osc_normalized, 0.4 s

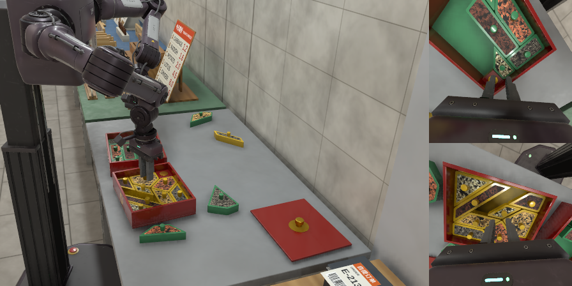R 325 -179 92, 0 0 -100, -71 71 0, 22. L 251 182 94, 0 0 -100, -86 51 0, 22. Base. Camera 511 -1357 795, 2 90 -44, 100 0 4

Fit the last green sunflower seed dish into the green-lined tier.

[0.374, -0.034, 0.024, 0.002, 0.001, 0.134, 0.35, 0.356, 0.449, 0.025, 0.003, 0.001, 0.398, 0.35, 0.000, 0.000, 0.000]
